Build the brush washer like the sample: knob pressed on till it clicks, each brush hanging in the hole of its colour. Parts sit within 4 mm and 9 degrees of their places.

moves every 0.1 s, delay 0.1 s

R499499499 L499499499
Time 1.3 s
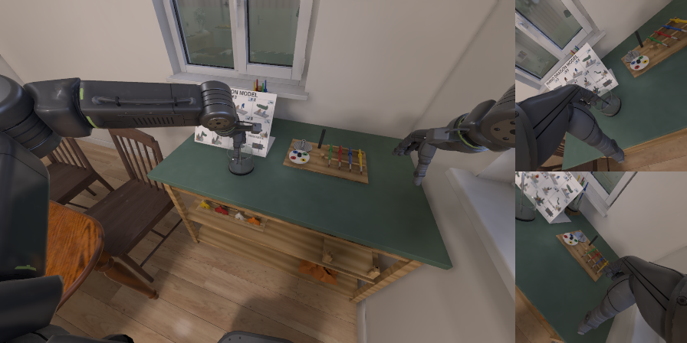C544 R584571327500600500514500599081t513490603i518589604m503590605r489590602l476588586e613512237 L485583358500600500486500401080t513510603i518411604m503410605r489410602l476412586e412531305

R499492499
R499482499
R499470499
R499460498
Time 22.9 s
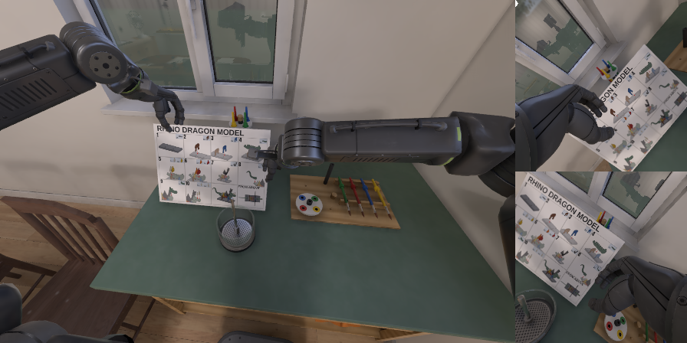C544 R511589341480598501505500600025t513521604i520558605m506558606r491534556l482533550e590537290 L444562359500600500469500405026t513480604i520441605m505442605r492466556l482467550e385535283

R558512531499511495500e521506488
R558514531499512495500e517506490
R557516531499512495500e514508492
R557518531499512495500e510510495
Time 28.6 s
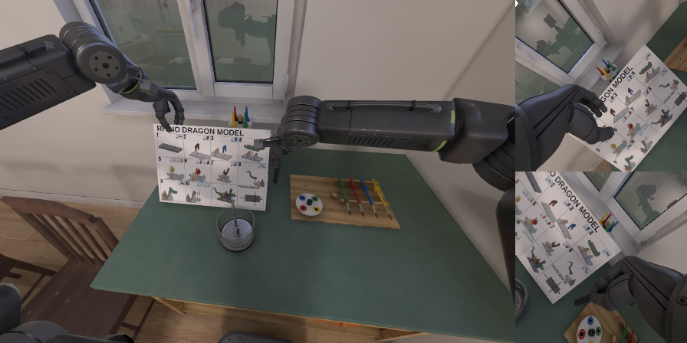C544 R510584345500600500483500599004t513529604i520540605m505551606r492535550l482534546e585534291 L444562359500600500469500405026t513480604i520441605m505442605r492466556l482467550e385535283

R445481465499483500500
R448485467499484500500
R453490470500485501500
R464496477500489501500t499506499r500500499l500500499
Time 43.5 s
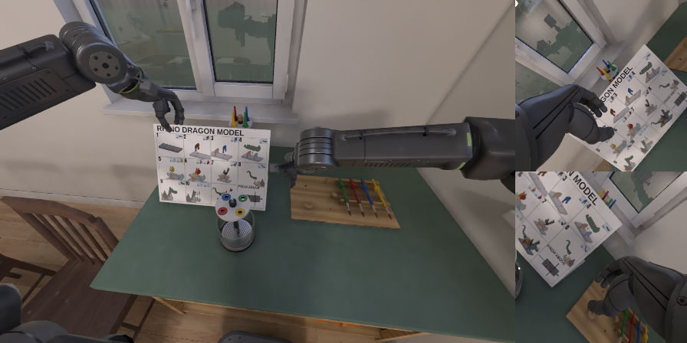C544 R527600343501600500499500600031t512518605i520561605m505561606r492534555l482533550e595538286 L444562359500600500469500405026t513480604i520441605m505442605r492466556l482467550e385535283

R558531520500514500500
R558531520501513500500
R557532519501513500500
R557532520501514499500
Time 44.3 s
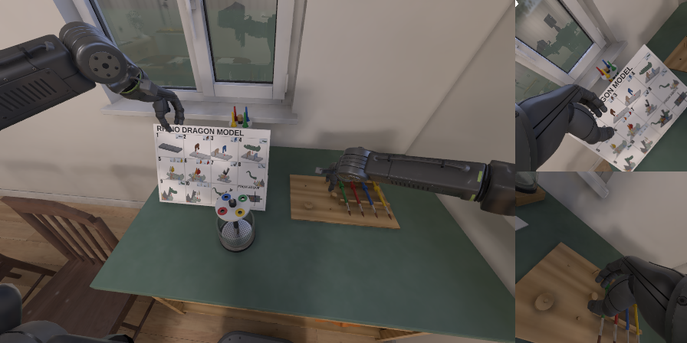C544 R567622357500600500531500595031t512518605i520561605m505561606r492534555l482533550e606552279 L444562359500600500469500405026t513480604i520441605m505442605r492466556l482467550e385536283

R536522512501508500500
R522517507501505500500
R510511503
hold
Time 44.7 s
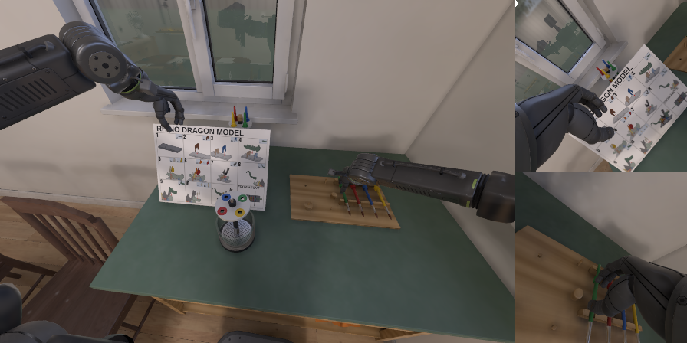C544 R579630361500600500540500592031t512518605i520561605m505561606r492534555l482533550e606556279 L444562359500600500469500405026t513480604i520441605m505442605r492466556l482467550e385535283

R501501500
hold
hold
hold
R495507500500501500500
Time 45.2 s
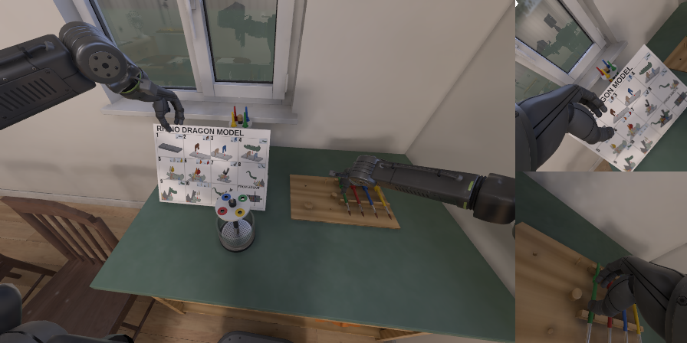C544 R579631362500600501540500592031t512518605i520561605m505561606r492534555l482533550e606556279 L444562359500600500469500405026t513480604i520441605m505442605r492466556l482467550e385535283

R490515502
R488522503
R488525503
R492524502
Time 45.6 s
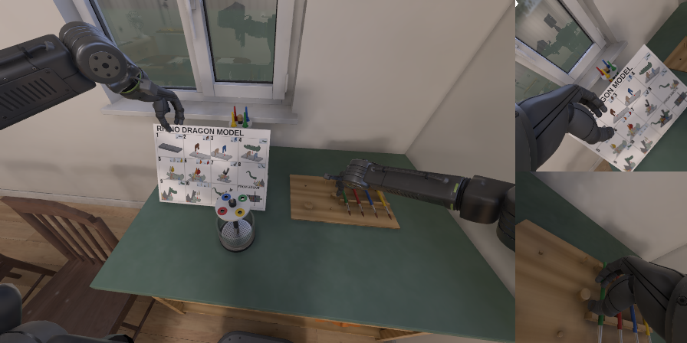C544 R576637363500600500541500591031t512518605i520561605m505561606r492534555l482533550e602560282 L444562359500600500469500405026t513480604i520441605m505442605r492466556l482467550e385535283

R496521500t500503500i500497500m500497500e489511509
R498513499500500500500t500506500i500495500m500494500
R500506499i500495500
Rt500505500i500495500m500494500
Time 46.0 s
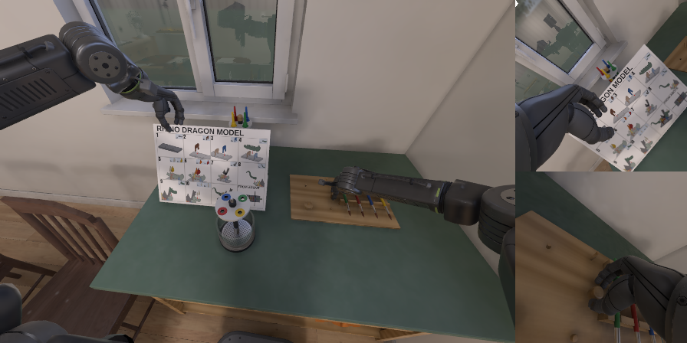C544 R574643363500600500541500591022t512522605i520557605m505556606r492534555l482533550e600563284 L444562359500600500469500405026t513480604i520441605m505442605r492466556l482467550e385535283

R500500499500499500500t500504500i500495500m500494500
Rt500499500i500495500m500499500
Rt500499500i500494500m500500499
Ri500494500
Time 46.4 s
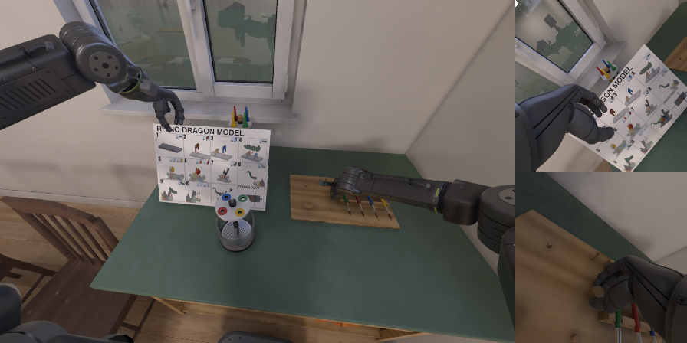C544 R574643363500600500540500592018t512522605i520552606m505554606r492534555l482533550e600563284 L444562359500600500469500405026t513480604i520441605m505442605r492466556l482467550e385535283

R501498498t500502500i500497500m500498500
R501492498t501508498i499499499m500496499r500500499
R501485499r500500498l500500498
R500482499t501508498i499498499
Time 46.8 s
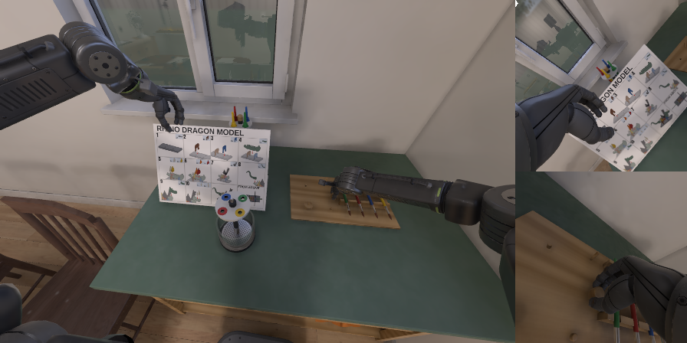C544 R575641363500600500540500592016t512524604i520551606m505553605r492534554l482533549e601562284 L444562359500600500469500405026t513480604i520441605m505442605r492466556l482467550e385535283

R498482498i500496499m500496499r499500498l500500498
R489481495500497500500t500506499r499500498l500500498
R478480491500494500500
R465475486500490500500
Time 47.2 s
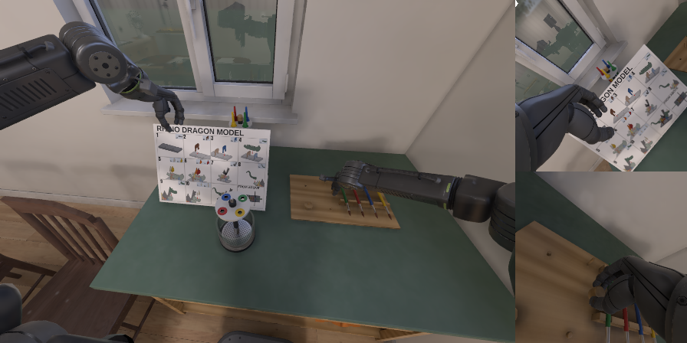C544 R571635362500600500537500593015t512523605i521550605m505553606r491534552l482533547e602559283 L444562359500600500469500405026t513480604i520441605m505442605r492466556l482467550e385535283

R455469482500487500500e497482503 Le501499501
R449465480500486500500e495478504
R447462479499485500500
R447462479499484500500i499498499r500501499
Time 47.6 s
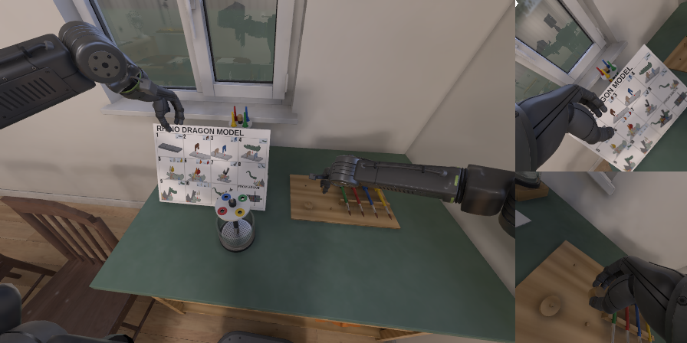C544 R555623356500600501522499598015t512523605i521550605m505553606r491534552l482533547e601551284 L444562359500600500469500405026t513480604i520441605m505442605r492466556l482467550e385535283

R448461478499484500500
R448461478500484500500
R448461478500484500500r500500499l500501499e486478508
R447462478500484500500e481476510
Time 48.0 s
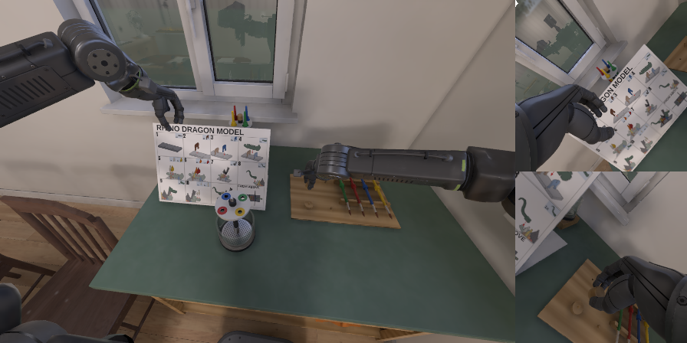C544 R539611350501600500506500600016t512523605i520550605m505553606r491535551l482533546e599546285 L444562359500600500469500405026t513480604i520441605m505442605r492466556l482467550e385535283

R447463478499484501500
R446464478499483501500
R446466477499483501500
R445468477500484500500
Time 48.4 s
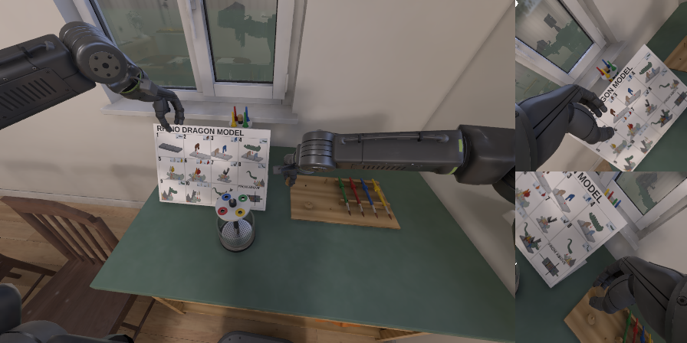C544 R518598342501600500484500599016t512523605i520550605m505553606r491535550l482534545e590538289 L444562359500600500469500405026t513480604i520441605m505442605r492466556l482467550e385535283

R443471476500484500500e468482512
R441476475500484501500e464484512
R441481475500484501500
R444489475500485501500
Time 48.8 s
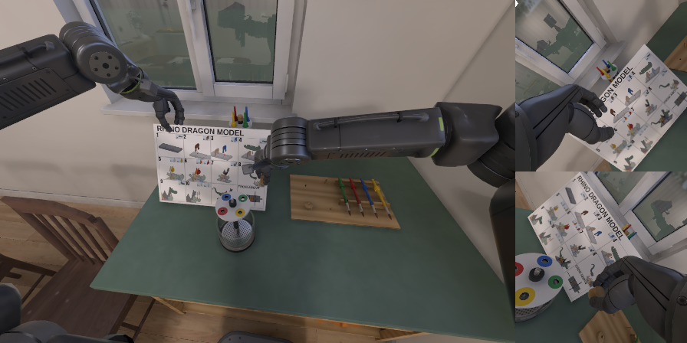C544 R500590336501600500467500595016t512523605i520550605m505553606r491535550l482534545e582533293 L444562359500600500469500405026t513480604i520441605m505442605r492466556l482467550e386535283

R450496478500487500500
R463502483500490500500
R476505488500493501500
R488507493
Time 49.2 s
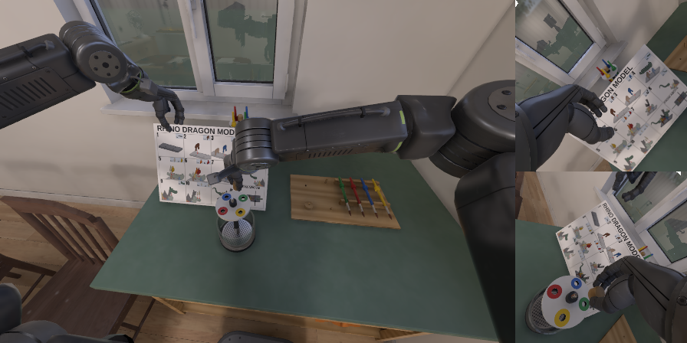C544 R483589329501600500453500588016t512523605i520550605m505553606r491535550l482534545e569532297 L444562359500600500469500405026t513480604i520441605m505442605r492466556l482467550e386535283

R496508496
R500506498
R501503499
hold
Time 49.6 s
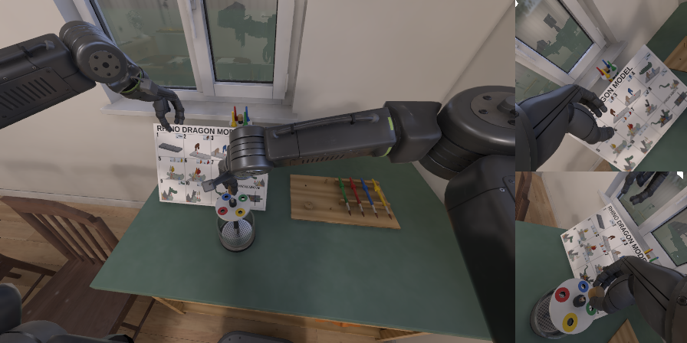C544 R482591328500600500452500588016t512523605i520550605m505553606r491535550l482534545e567533298 L444562359500600500469500405026t513480604i520441605m505442605r492466556l482467550e386535283

hold
hold
R500502495501500497500
R499506491501500494500
R498509491501500493500e486494501
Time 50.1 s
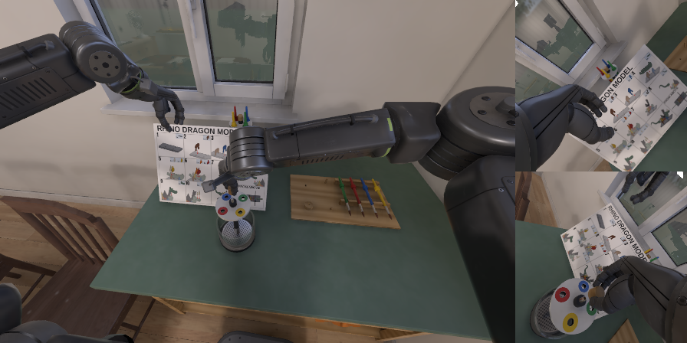C544 R482591328501600500452500588016t512523605i520550605m505553606r491535550l482534545e567533298 L444562359500600500469500405026t513480604i520441605m505442605r492466556l482467550e386535283

R498511493
R500512496
R501513497
R502509499
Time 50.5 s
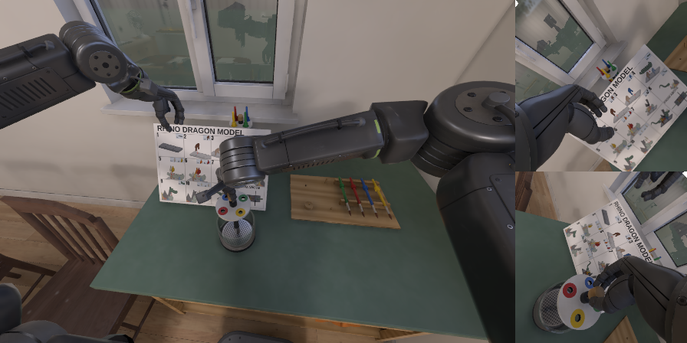C544 R481596326507600501452503588015t512523605i520550605m505553606r491535550l482534545e563533298 L444562359500600500469500405026t513480604i520441605m505442605r492466556l482467550e386535283

R501505499
hold
hold
hold
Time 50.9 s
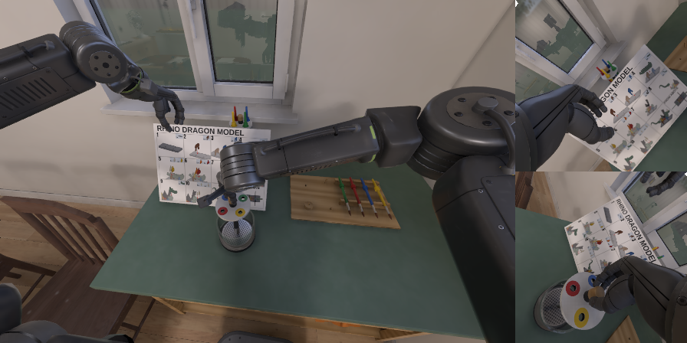C544 R481598326507600501452503588015t512523605i520550605m505553606r491535550l482534545e563534299 L444562359500600500469500405026t513480604i520441605m505442605r492466556l482467550e386535283

Rt501505499i500498500
R501499499500499500500t500502500i500499500m500499500
Rt500499500i500501500m500501500
Rt500499500m500502500
Rt500498500i500502500m500502500
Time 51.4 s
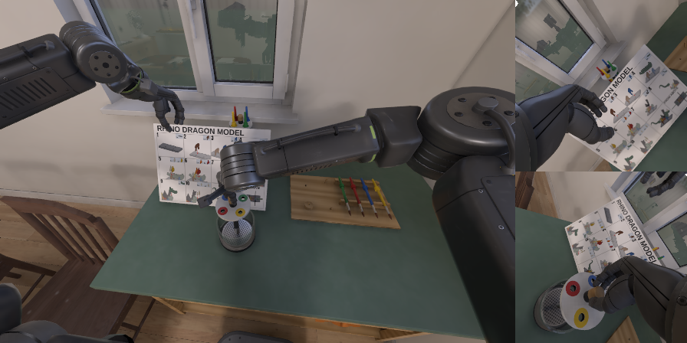C544 R481598326507600501451503587018t512522605i520551605m505554606r491535550l482534545e563534299 L444562359500600500469500405026t513480604i520441605m505442605r492466556l482467550e386535283

R501498499t500498500i500503500m500503500
R501493499t500495500i500508500m500506500r500500501l500500501
R502487499t500497500r500500502
R502486498500500502500t500499500
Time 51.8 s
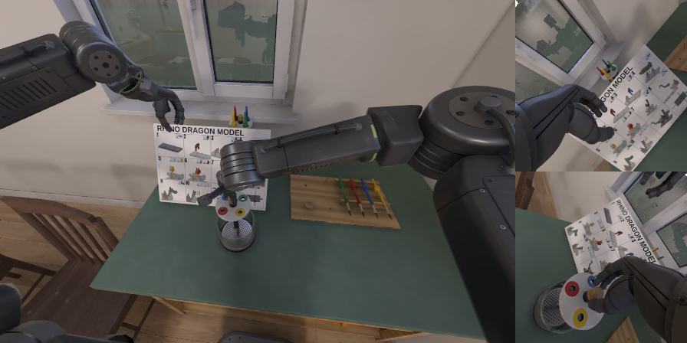C544 R481596326507600501451503587026t512519605i520556605m505558606r491535551l481534546e563534299 L444562359500600500469500405026t513480604i520441605m505442605r492466556l482467550e386535283

R503489498500501504500r500500502l500500501
R503493498499501505500m500500499l500500501
R504495499499501506500t500506500i500497500m500496500r500499503l501499504
R503497499t500507500i500495500m500494500r500499503
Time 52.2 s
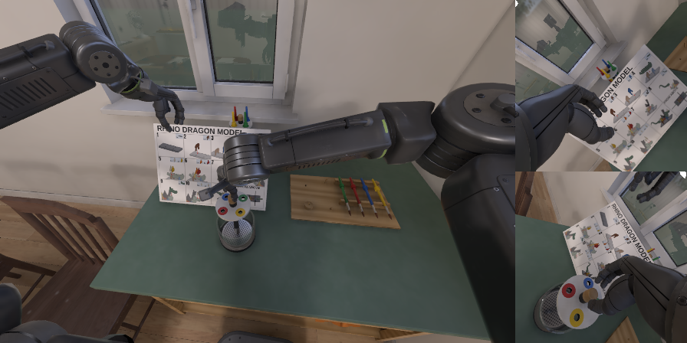C544 R482593326503600500452501588028t512519605i520559605m505560605r491535553l481534547e566533298 L444562359500600500469500405026t513480604i520441605m505442605r492466556l482467550e386535283

R502498499500499502500t500507500i500495500l501499502
Rt500506500i500494500m500494500
Rt500506500i500494500m500494500
Rt500506500i500494500m500494500
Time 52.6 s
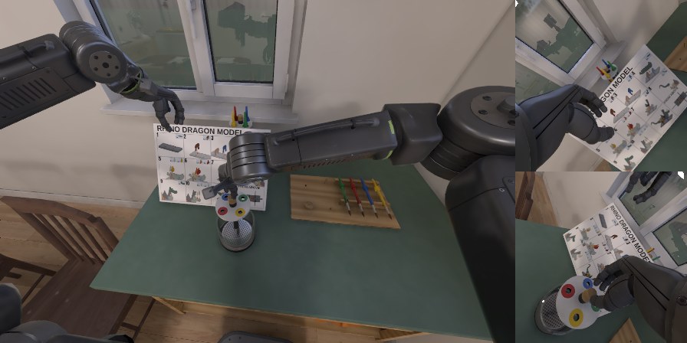C544 R482592326500600500451500587011t512528605i520552606m505552606r491534556l482533550e568533298 L444562359500600500469500405026t513480604i520441605m505442605r492466556l482467550e386535283

Rt500506500i499494500m500494500
Rt500506500i499494500m500494500
Rt500506499i500494499m500494499
Rt500505498i500497499m500497498
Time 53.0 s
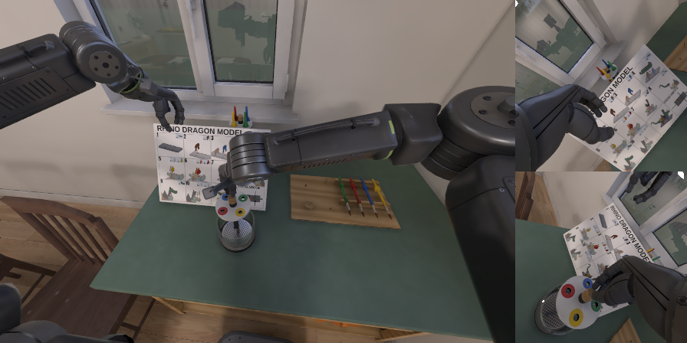C544 R482592326500600500451500587000t512535605i520545606m505545606r491534556l482533550e568533298 L444562359500600500469500405026t513480604i520441605m505442605r492466556l482467550e386535283

R501500498t501511496i499495498m499495497r500500498l500500499
R501504498l501500498
R501508499t501505499i499498500m500498500r500500497
R501510499l500500498
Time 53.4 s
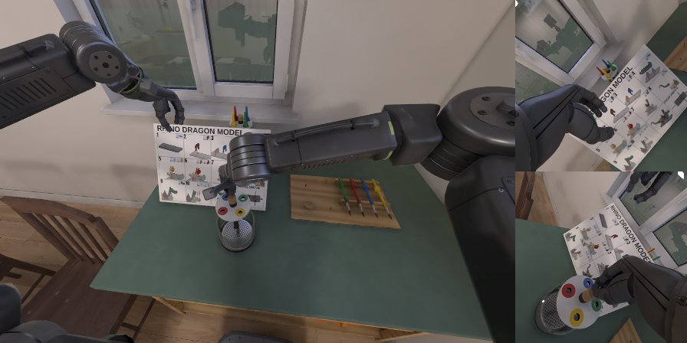C544 R482594326500600500451500587000t512538604i520544605m505544605r492534553l483533548e568534298 L444562359500600500469500405026t513480604i520441605m505442605r492466556l482467550e386535283

R501510499r500500498l500500498
R501512499t501507497i499497498m500496498r500501498
R501515499t502514494i499494497m499493496l500501498
Rt502518492i498492496m499492496r500501498
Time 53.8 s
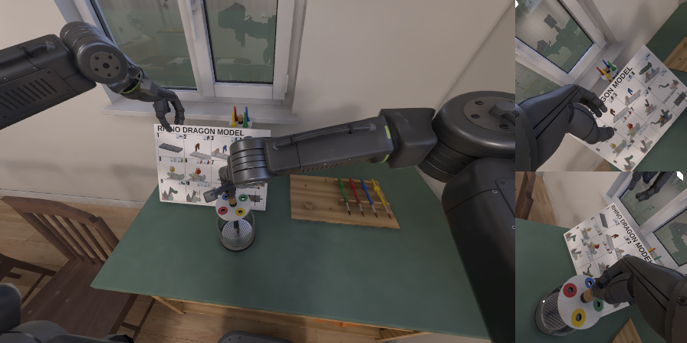C544 R482595326500600501451499587000t512537604i519543605m505543605r492534551l482533547e568535299 L444562359500600500469500405026t513480604i520441605m505442605r492466556l482467550e386535284

Rm499492496r500500498l500501498
Rr500500498
Rr500501498l500501498
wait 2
R501508500t502514495i499493498m500495498r500501499l500500499
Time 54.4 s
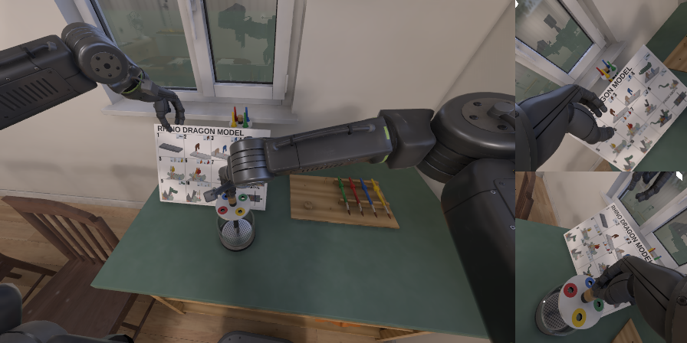C544 R481595327500600501451499587000t512538604i519543605m504541604r492535548l482535543e567535300 L444562359500600500469500405026t513480604i520441605m505442605r492466556l482467550e386535285

R501503500t502512495i499494498m500496498e498498500
R501499500t501505497i500500499m500501499r500500501l500499501e499495499
R501496499t500491500i501510501m501511501r500500503l501498503
R501495498t500482501i502515501m501516501r500499504l501498506
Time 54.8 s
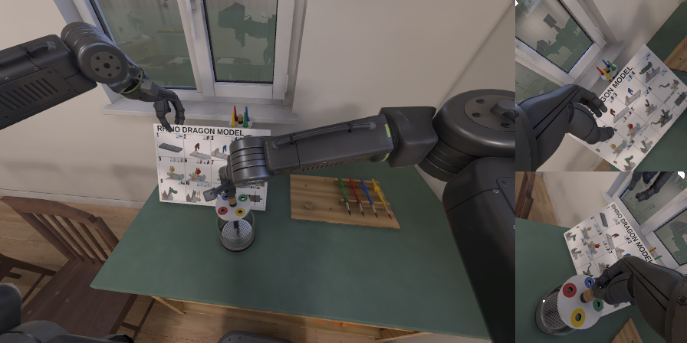C544 R482594326500600500452500587000t513537603i520545605m505545604r492536549l482534544e567534298 L444562359500600500469500405026t513480604i520441605m505442605r492466556l482467550e386535283

Rt500481501i500514500m501515501l500499504
Ri499510500r500499502l500500502
R501499498500499500500m500504500r500500502l500500502
hold
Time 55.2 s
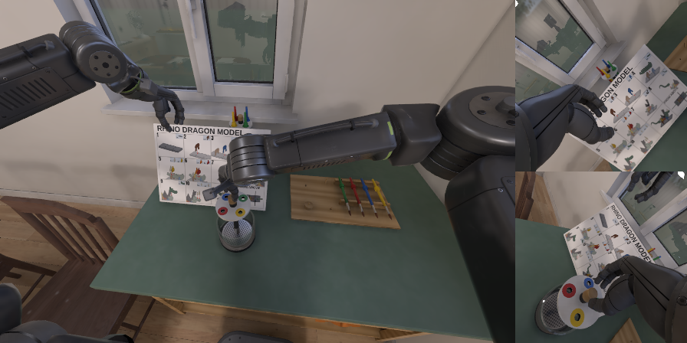C544 R482593325500600500451500587028t512519604i520560605m505559605r492535552l482533548e568533298 L444562359500600500469500405026t513480604i520441605m505442605r492466556l482467550e386535283

Rr500500502
R501504499
R501509499
R501512498500501500500r500499501
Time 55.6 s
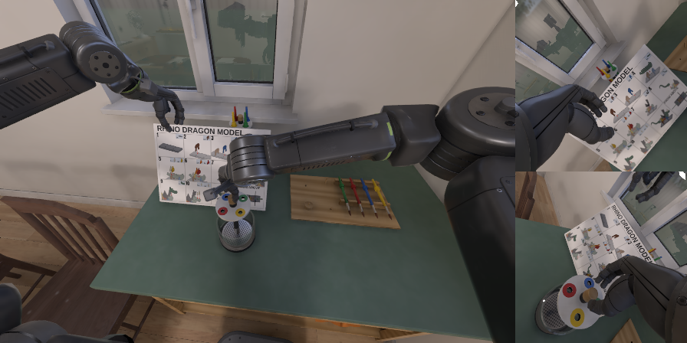C544 R482594325500600500451500587029t513518604i520560606m505560605r492535554l482533550e568534298 L444562359500600500469500405026t513480604i520441605m505442605r492466556l482467550e386535283

R501512498t500503500i500496500m500497500r500499501
R501509498t500505500i500494500m500495500r500499501
Ri500494500m500495500
Rt500504500i500494500m500494500
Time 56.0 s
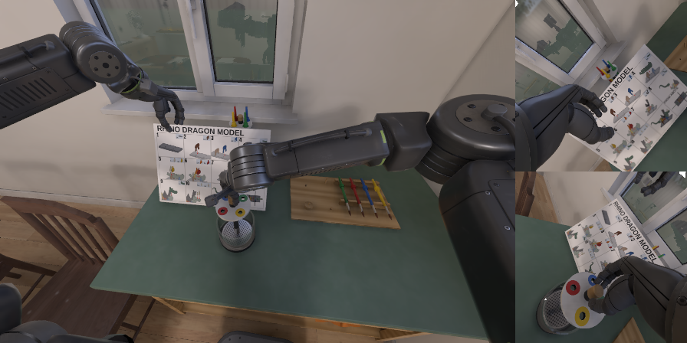C544 R482598325501600500451501587022t513521604i520556606m505556605r492534555l482533550e567536298 L444562359500600500469500405026t513480604i520441605m505442605r492466556l482467550e386535283

Rt500504500i500494500m500494500
Rt500504500i500499499m500499499
Rt500500499i500497499m500498499
Rt500504498i499495498m500496498r500500499
Rt500504499r500500498l501500498
R501498499r500500497
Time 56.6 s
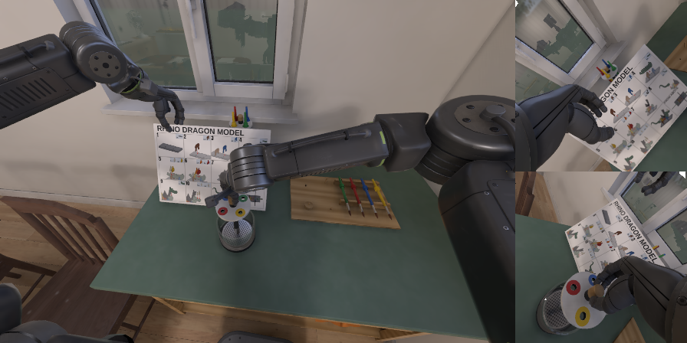C544 R482598325501600500451501587016t513524604i520553605m506553605r492534554l482533549e567536298 L444562358500600500469500405026t513480604i520441605m505442605r492466556l482467550e386535283

R502496498
R502495498r500500498l500500498
R501494498r500501498
R501494498501499501500
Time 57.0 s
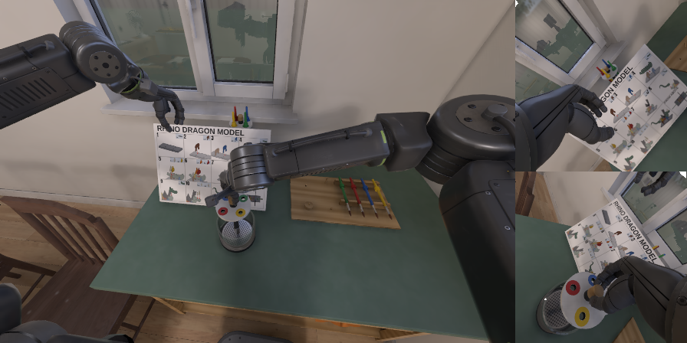C544 R482598325501600499451501587017t513524604i520553606m506553606r492534552l482533547e568536298 L444562358500600500469500405026t513480604i520441605m505442605r492466556l482467550e386535283

hold
hold
R501498498500500500500
hold
hold
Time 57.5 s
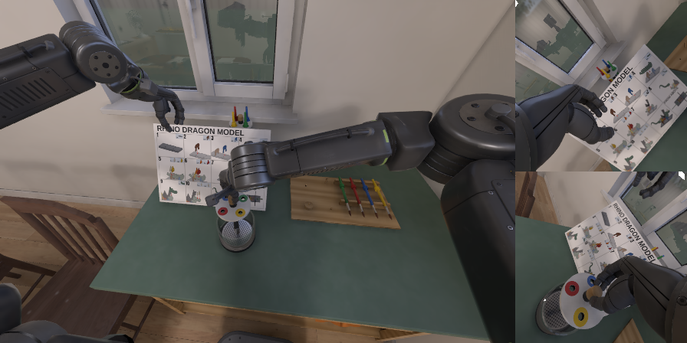C544 R482597325500600500451500587017t513524604i520553606m506553606r492534551l482533546e568536298 L444562358500600500469500405026t513480604i520441605m505442605r492466556l482467550e386535283

Rt500502499i500497499m500498499
Rt501500500i500501500m500499500
Rt500499500m500501500
Rt500498500i500502500m500502500
R501499499500499500500t500497500i500502500m500502500
R501497499t500497500i500503500m500503500
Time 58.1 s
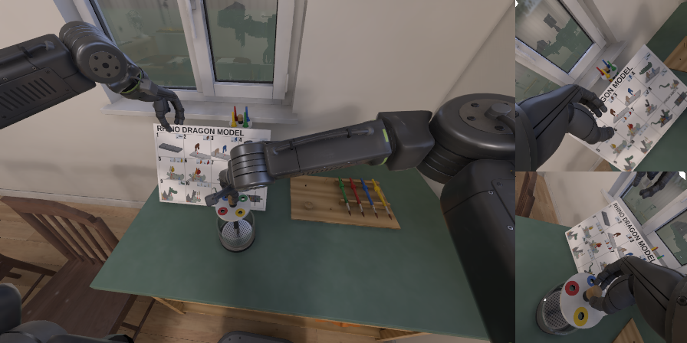C544 R482597325500600500451500587020t513523604i520556606m506556606r492534551l482533546e568536298 L444562358500600500469500405026t513480604i520441605m505442605r492466556l482467550e386535283

R501486499t500496500i500505499m500505499r500500502l500500501
R503474500500501500500t500499500i500502499m500502499
R514469503500506501500i500501500e512483492
R528472507501512502500r500500502l500500501e521484489
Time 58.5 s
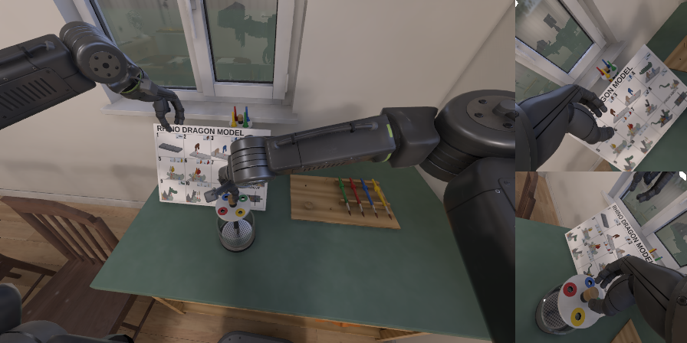C544 R482593325500600500450500587027t512519604i520559605m506559605r492534552l482533547e568534298 L444562359500600500469500405026t513480604i520441605m505442605r492466556l482467550e386535283

R541481511501518503500l500500501e530491488
R549491514501521504500l500500501e534497487
R553499516501522504500r500500502l500500501e534502487
R554502516501523504500l500500501e534504486
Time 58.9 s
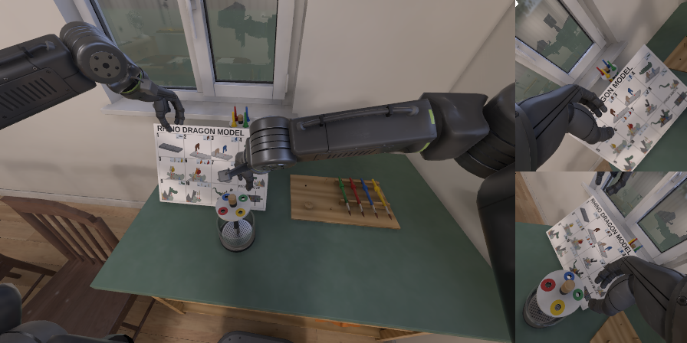C544 R494585329497600501467498594026t513520604i520559606m506559605r492534554l482533548e577530294 L444562359500600500469500405026t513480604i520441605m505442605r492466556l482467550e386535283

R554503516501523504500l500500502e533505485
R554504515501523504500e532505484 L501498498t500497500i500503500m500503500
R555505515501523504500e528501483 L507495499499501498500t500496499i500502499m500502499l500500499
R555506515500523504500e525497482 L515492501498502496500t500494499i500503499m500503499r500500498l501500498
